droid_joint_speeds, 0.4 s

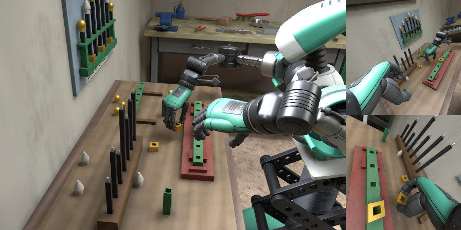R joints 100 38 -78 109 75 -64 21, 530 6 66, 0 1 -100, 64 77 0, 26, tips 15 26 125, 23 67 125, 6 66 126, -10 41 58, -22 40 52. L joints 93 104 -47 101 139 -78 -18, 421 389 276, 3 -42 -91, -84 48 -25, 42, tips 15 -18 124, 21 -76 125, 4 -75 125, -12 -76 122, -28 -78 109. Torso joints 129. Base. Camera 497 935 615, 5 -88 -48, -100 -8 5

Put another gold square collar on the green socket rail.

[-0.10, 0.52, 0.28, 0.21, 0.78, -0.11, -1.14, 0.89, 0.000, 0.000, 0.000, 0.000, 0.000, 0.000, 0.000, 0.000, 0.000, 0.000, 0.000, 0.000, -0.001, 0.002, -0.002, 0.00, 0.00, 0.00, 0.00, 0.00, 0.00, 0.00, 0.56, 0.000, 0.000, 0.000, 0.000, 0.000, 0.000, 0.000, 0.000, 0.000, 0.000, 0.000, 0.000, 0.000, 0.000, 0.000, 0.000, 0.000, 0.000, 0.000]
